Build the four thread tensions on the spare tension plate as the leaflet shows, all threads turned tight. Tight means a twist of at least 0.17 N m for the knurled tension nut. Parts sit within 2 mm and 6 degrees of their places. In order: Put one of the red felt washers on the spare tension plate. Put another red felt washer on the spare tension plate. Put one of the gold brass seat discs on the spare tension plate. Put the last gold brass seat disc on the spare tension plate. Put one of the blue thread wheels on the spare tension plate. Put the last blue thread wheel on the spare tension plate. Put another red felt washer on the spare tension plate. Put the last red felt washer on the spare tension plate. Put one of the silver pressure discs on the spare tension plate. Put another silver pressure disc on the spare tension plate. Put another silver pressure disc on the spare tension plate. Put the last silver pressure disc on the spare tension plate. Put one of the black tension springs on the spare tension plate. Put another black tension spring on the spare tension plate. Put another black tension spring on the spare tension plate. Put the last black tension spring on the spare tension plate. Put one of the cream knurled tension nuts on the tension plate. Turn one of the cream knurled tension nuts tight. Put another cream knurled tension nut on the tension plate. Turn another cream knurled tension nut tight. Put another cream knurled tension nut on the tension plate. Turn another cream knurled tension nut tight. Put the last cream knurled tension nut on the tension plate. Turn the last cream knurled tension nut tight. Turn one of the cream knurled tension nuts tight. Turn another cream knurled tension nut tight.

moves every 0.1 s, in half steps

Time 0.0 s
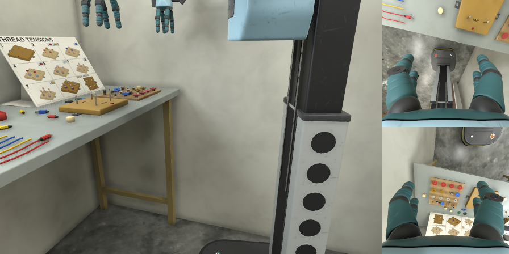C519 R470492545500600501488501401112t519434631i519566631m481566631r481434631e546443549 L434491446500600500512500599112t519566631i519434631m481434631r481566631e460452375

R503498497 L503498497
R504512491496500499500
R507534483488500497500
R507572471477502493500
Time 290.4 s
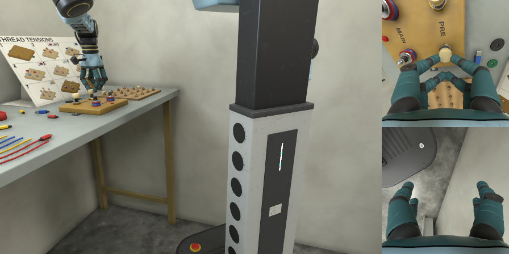C519 R586641507492598520501480598112t519434631i519566631m481566631r481434631e593512486 L401547506500600501412500547016t519516629i519484630m481496627r481505627e418474433

L500498494t500481492i500531483m500522485r500477485
L500496494t500493498i500511496m500508496r500492496
Lt500501500i500499500m500499500r500501500
L500494494t500503500i500497500m500497500r500503500
Lt500504500i500495500m500495500r500504500
L499492497499498502500t500508500i500493500m500486502r500513502
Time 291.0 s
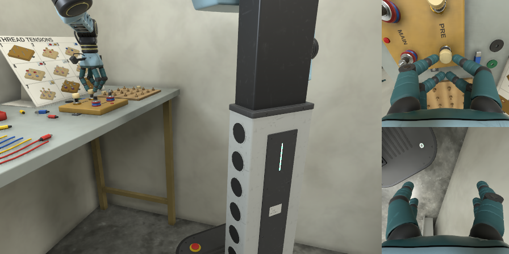C519 R586641507492598520501480598112t519434631i519566631m481566631r481434631e593512486 L400546505500600500412500547024t519520630i519480631m481492628r481509628e418474433

L498486499500484500500t499509501m500485503r500514503
L497480503500464500500t499504501i500497500m500487503r500512502
L491472505500430500500t500499500r500507501
L487466506500402500500t500497500m500496501r500504501
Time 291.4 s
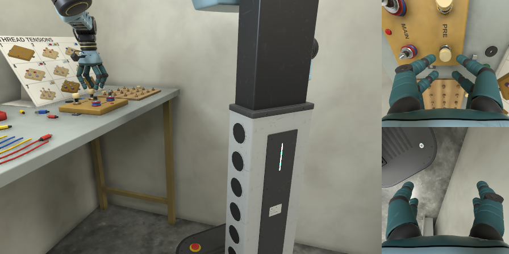C519 R586641507492598520501480598112t519434631i519566631m481566631r481434631e593512486 L399544506500600500404500529036t518527631i519475631m481478631r481522630e418473433

L481464514498384499500
L479466526498378499500m500498500r500502500
L480472539494376498500r500501500
L482478547491376496500
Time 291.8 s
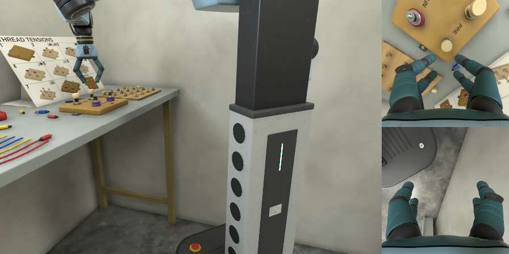C519 R586641507492598520501480598112t519434631i519566631m481566631r481434631e593512486 L395538510501600499409501458034t518525631i519475631m481475631r481525631e419476438

L486484552487376490500
L489490554486376486500
L495494556490376481500
L500496556494376478500
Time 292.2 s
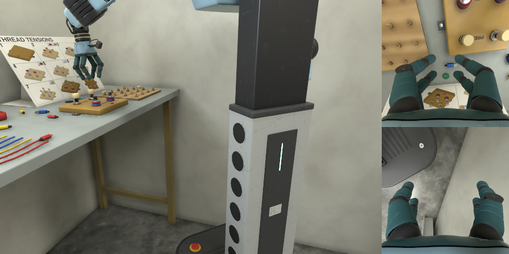C519 R586641507492598520501480598112t519434631i519566631m481566631r481434631e593512486 L393536520512599496464500407034t518525631i519475631m481475631r481525631e422479454

L502498559497376475500
L506502561502376473500
L507506565508376473500
L505508569514376475500
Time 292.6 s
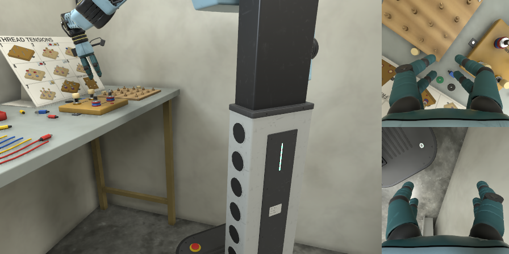C519 R586641507492598520501480598112t519434631i519566631m481566631r481434631e593512486 L394536531527596511538500407034t518525631i519475631m481475631r481525631e425479464

L504510571520376478500
L502512572524376482500e521546468
L501516569527376487500
L498518566529376492500
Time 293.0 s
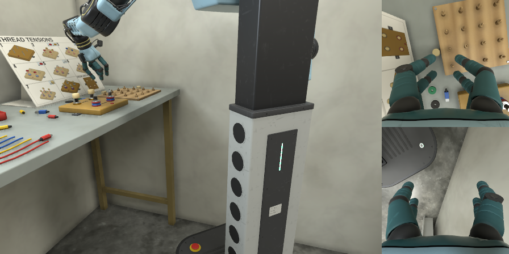C519 R586641507492598520501480598112t519434631i519566631m481566631r481434631e593512486 L394539544519590540591499459034t518525631i519475631m481475631r481525631e429486461

L498522559529376498500
L495522550528374505500
L498524538527374508500
L498524527523376511500
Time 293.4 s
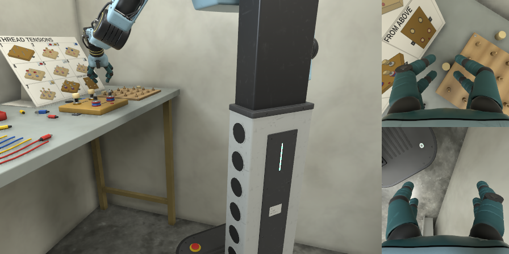C519 R586641507492598520501480598112t519434631i519566631m481566631r481434631e593512486 L392544554482583553594500533034t518525631i519475631m481475631r481525631e439496457

L498524516516376513500
L499522508510380513500
L500516504505400510500
L502512501502426507500
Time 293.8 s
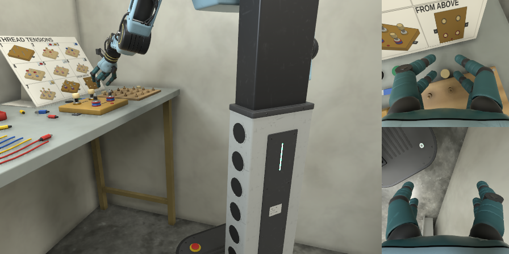C519 R586641507492598520501480598112t519434631i519566631m481566631r481434631e593512486 L391548556446578532550499587034t518525631i519475631m481475631r481525631e452500469

L501506498500458506500
hold
hold
hold
